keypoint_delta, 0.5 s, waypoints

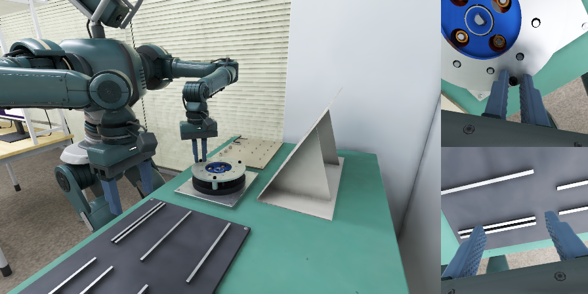R -182 250 401, 0 100 1, -46 1 -89, 71. L -75 296 695, 0 100 0, -98 0 -22, 15. Base. Camera 363, -1 35 94, 100 3 0

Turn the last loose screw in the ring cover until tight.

R500500500 L499500500528500475476500527 B500500500
